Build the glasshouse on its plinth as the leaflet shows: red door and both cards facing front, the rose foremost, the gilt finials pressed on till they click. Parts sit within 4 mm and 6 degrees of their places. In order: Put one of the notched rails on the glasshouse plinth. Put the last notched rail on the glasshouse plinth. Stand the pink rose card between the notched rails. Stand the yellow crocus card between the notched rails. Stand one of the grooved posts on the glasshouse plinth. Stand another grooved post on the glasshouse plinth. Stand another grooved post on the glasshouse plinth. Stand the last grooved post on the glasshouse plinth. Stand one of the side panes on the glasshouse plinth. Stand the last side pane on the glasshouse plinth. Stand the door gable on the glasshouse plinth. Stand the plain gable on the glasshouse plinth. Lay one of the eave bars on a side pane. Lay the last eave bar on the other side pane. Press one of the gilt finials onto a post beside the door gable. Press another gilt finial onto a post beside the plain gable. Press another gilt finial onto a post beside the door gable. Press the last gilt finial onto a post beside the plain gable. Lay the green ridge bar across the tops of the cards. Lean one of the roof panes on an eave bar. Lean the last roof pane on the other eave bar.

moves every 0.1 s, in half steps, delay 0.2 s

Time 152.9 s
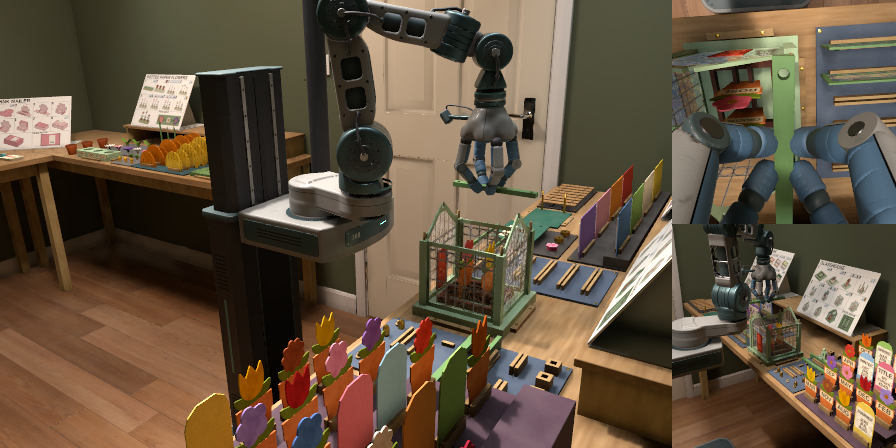C519 R573579529501600499599499510017t500482655i518500655m500518655r482500656e504492534

R498526499
Ri467499477r535499474
hold
hold
R500500500
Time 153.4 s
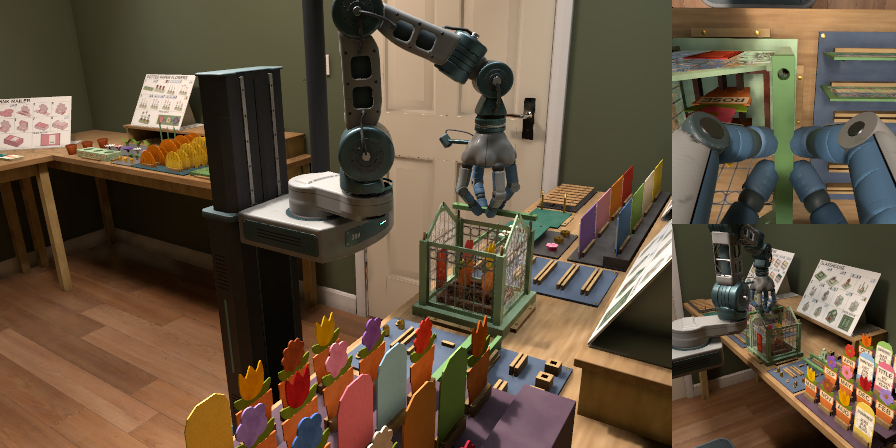C519 R573590530501600499599500515017t500482655i518500655m500518655r482500656e509492534

hold
R500502503500502500500
hold
R500504500
R500506500
R500510500
R500510500i467499477r535499474
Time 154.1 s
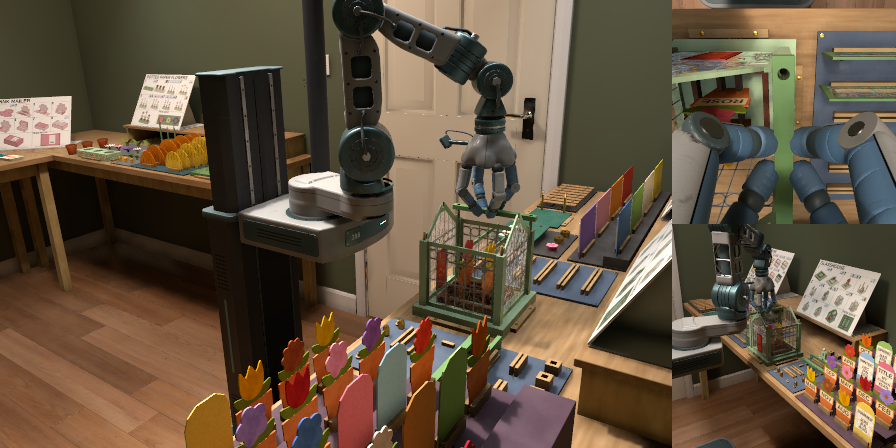C519 R573591530501600499599499514017t500482655i518500655m500518655r482500656e509492534

Ri467499477r535499474
Ri467499477r535499474
Ri467499477r535499473
Ri467499477r535499473
R500502500i467499477r535499474
R500506500i467499477r535499474
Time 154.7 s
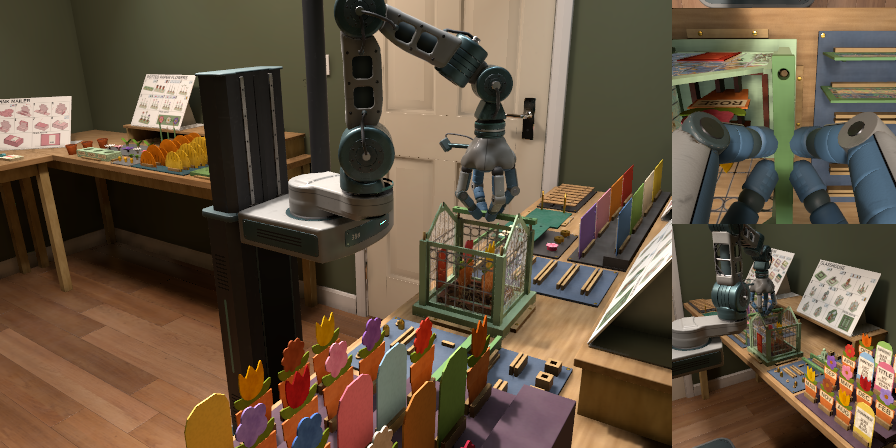C519 R573593530501600499599499514018t500482655i518500655m500518655r482500656e510492534

R500512500i467499477r535499474
R500514500i467498477r535499474
R500514500i467498477r535499474
R500510500i467498477r535498474
Ri467498477r535498474
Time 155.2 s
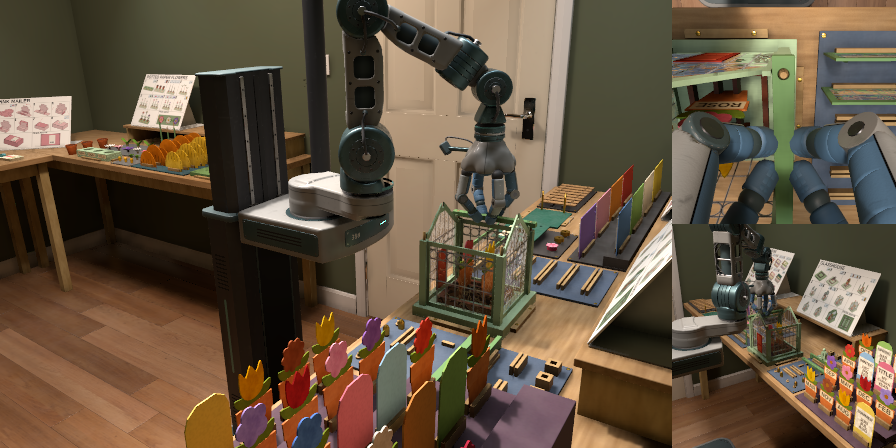C519 R573595530501600499599499514018t500482655i518500655m500518655r482500656e512492534

Ri467498477r535498474
Ri467498477r535498474
Ri467498476r535498473
Rt500511494i482499490m500482490r520499489
Rt500499500i500500501m500500501r500500501
Rt500498500i502500500m500502500r498500500
Rt500497500i504500500m500504500r496500500
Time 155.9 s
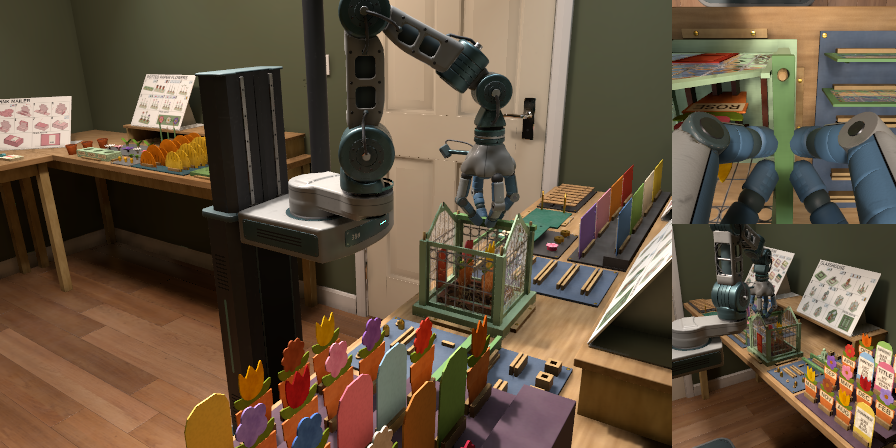C519 R573596530501600499599499514018t500481655i519500655m500519656r482500656e512492534

Rt500494500i507500499m500506499r493500499
Rt500492501i508500500m500508500r492500500
Rt500493501i507500501m500507501r493500500
Rt500497501i504500501m500504501r496500501
Ri501500501r499500501
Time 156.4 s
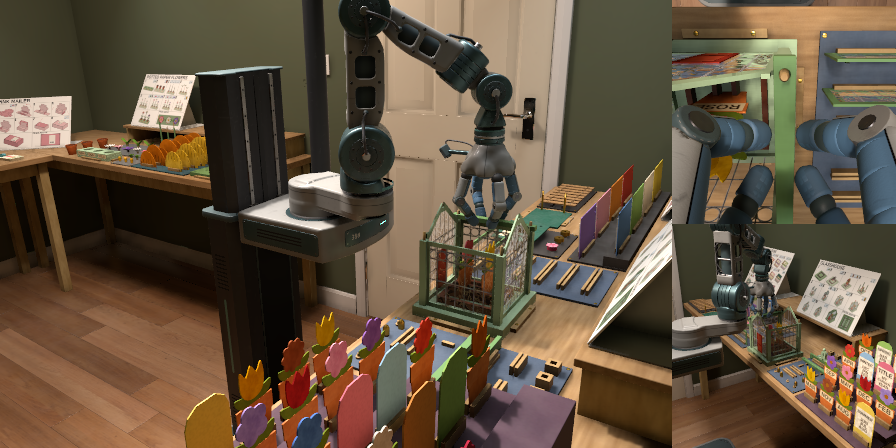C519 R573596530501600499599499514035t500473656i527500656m500527656r473500656e512492534

Rm500500501
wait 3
R500480500
R498460496500502500500
R490442480500514500500
R483440457501528498500
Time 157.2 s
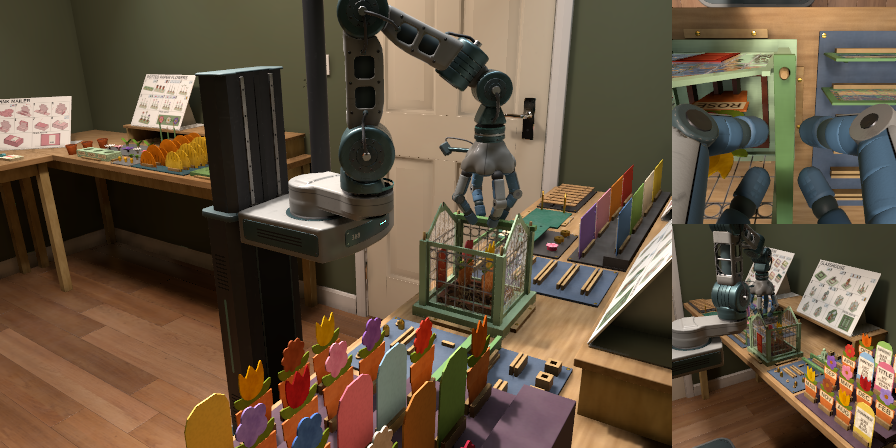C519 R574593530501600499599499514039t500471657i529500657m500529658r471500657e511492534

R472460428501546498500e457502487
R464488406501558498500
R458508397500566497500
R458516397500566497500
R460518401500566497500
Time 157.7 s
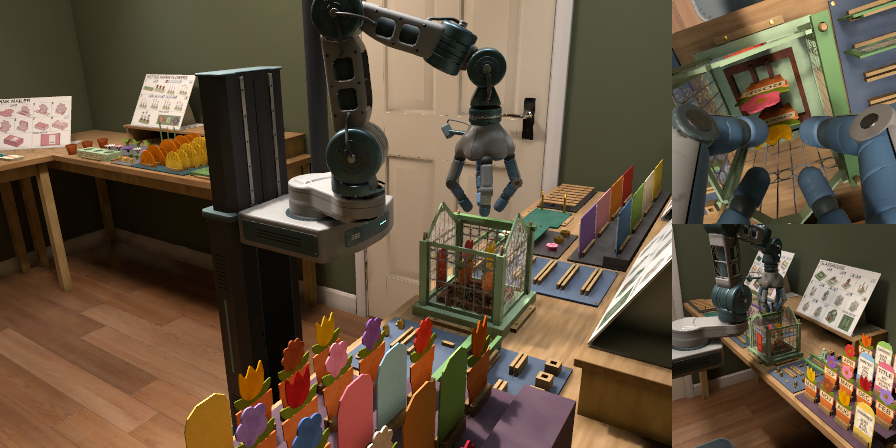C519 R567584514502600500597498478039t500471657i529500657m500529658r471500657e501492532

R461518399500566497500
R460518398500566497500
R460520398500566497500
R460522398500566497500
R460526401500564497500
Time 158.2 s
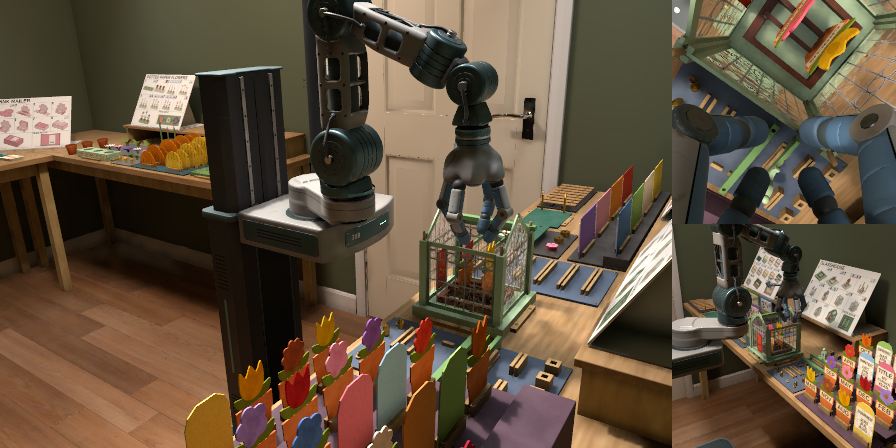C519 R556589488504600499568496426039t500471657i529500657m500529658r471500657e501492528

R462536405500562497500
R465550415500556497500
R476570439500538497500
R487582467498520499500
R497572490
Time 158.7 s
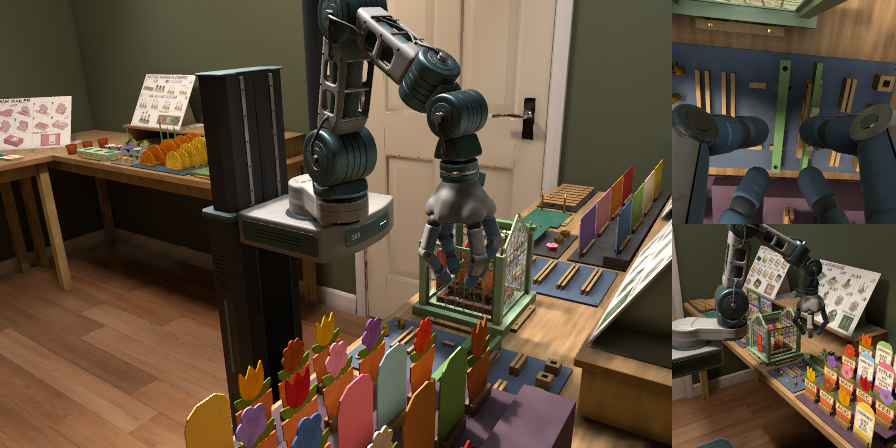C519 R546599463505600497519496402039t500471657i529500657m500529658r471500657e506493516

R502552501
R502526504
R500508503498500499500
hold
hold
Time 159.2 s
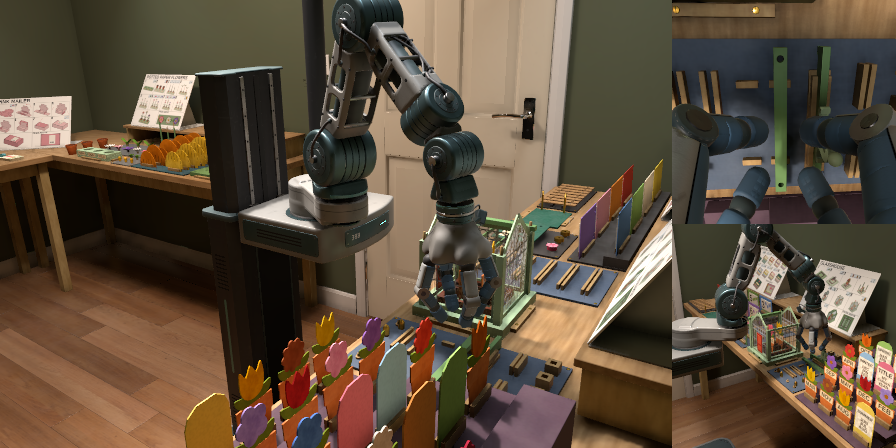C519 R545613461505600496514496401039t500471657i529500657m500529658r471500657e512497506

hold
R500518500
R500536500
R500552500
R500556500
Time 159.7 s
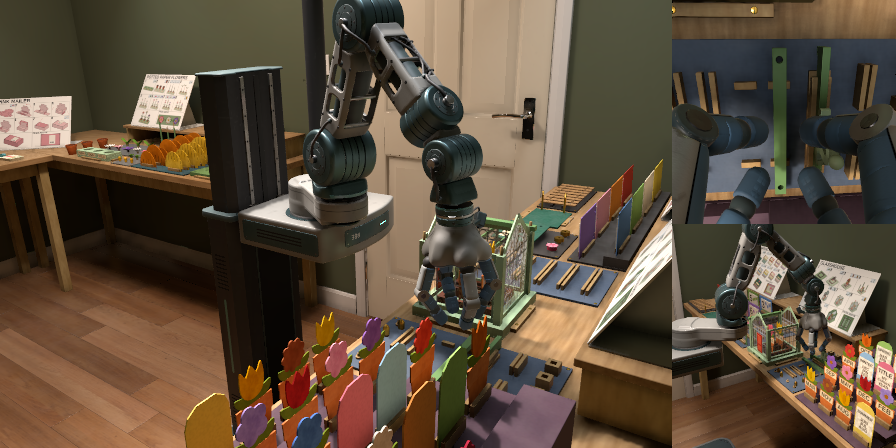C519 R545615461506600496514495401039t500471657i529500657m500529658r471500657e512497505

R499558502
R500556500
R500546500
R500532500
R499516502
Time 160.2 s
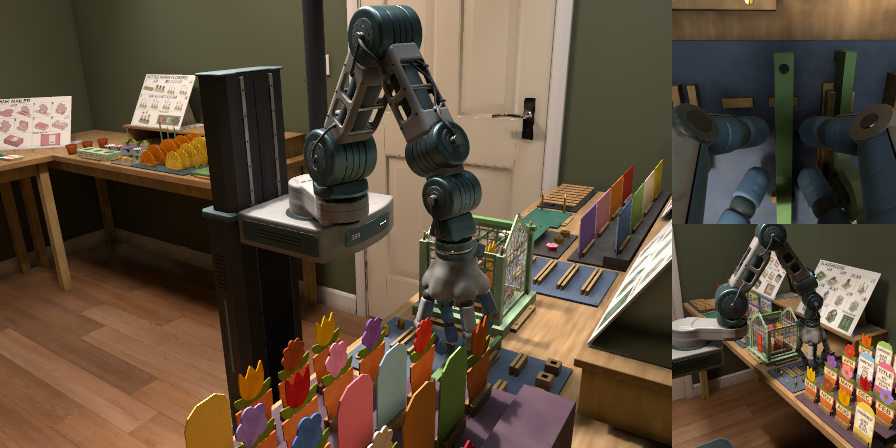C519 R545628461506600496514495401039t500471657i529500657m500529658r471500657e519503496

hold
R500500500
hold
hold
Rt500501500i498500500m500497500r502500500
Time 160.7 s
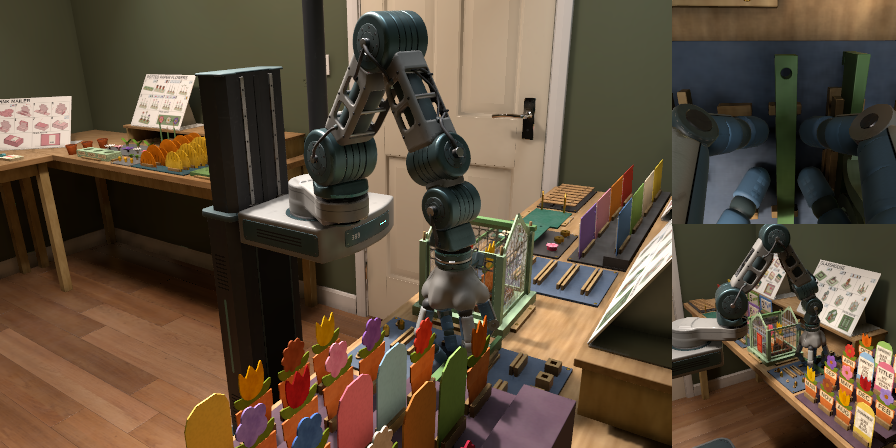C519 R545632461506600496514495401039t500471657i529500657m500529658r471500657e520505494

Rt500504500i496500500m500495500r505500500
Rm500495500
Rt500504500i496500500m500495500r505500500
Rt500504500i496500500m500495500r505500500
Rt500504500i496500500m500495500r505500500
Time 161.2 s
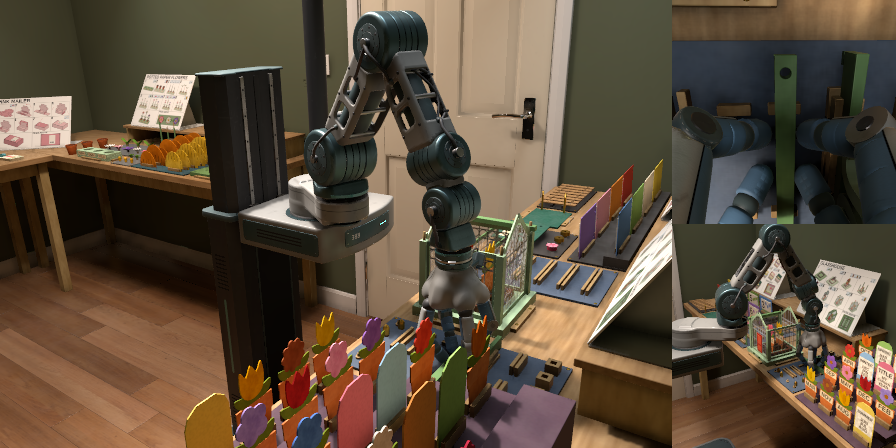C519 R545632461506600496514495401032t500474657i526500657m500525658r474500657e520505494

Rt500504500i496500500m500494500r505500500
Rt500504500i496500500m500499499r500500499
Rt500501499i497500499m500495498r504500498
Rt500511494i482500491m500480489r520500490
Rt500520488i469500480m500466478r534500479
Rt500525485i464500474m500461472r539500473
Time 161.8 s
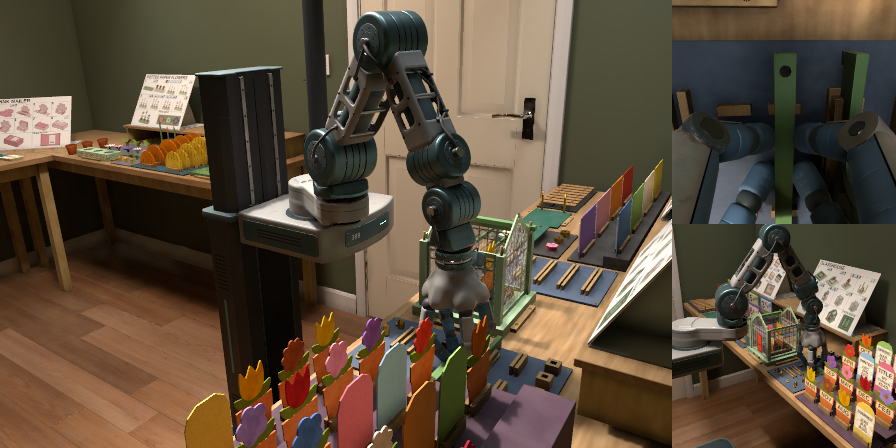C519 R545632461506600496514495401023t500479657i521500657m500521658r479500657e520505494

Ri465500475
Rt500523486i466500476m500463473
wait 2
R500482500
R500460500
R500434500
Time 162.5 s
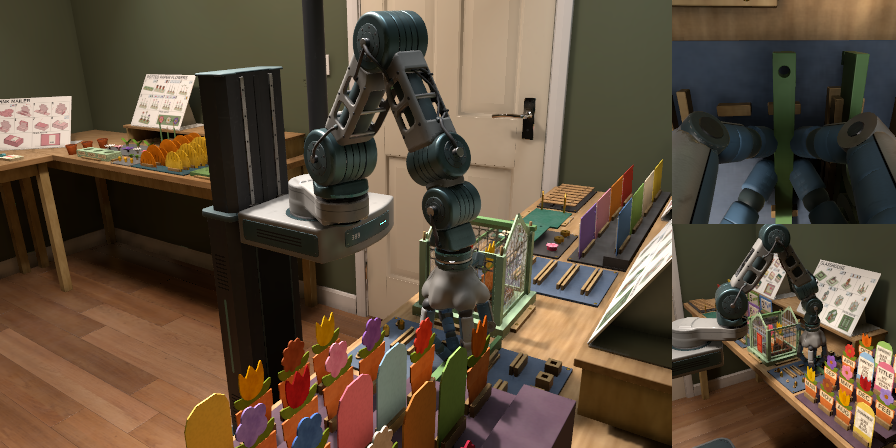C519 R545632461506600496514495401017t500481655i518500656m500518657r481500657e520505494

R500416503
R502404507500492500500
R502402517499478502500
R504406534500456503500e450474562
R507416553500438503500
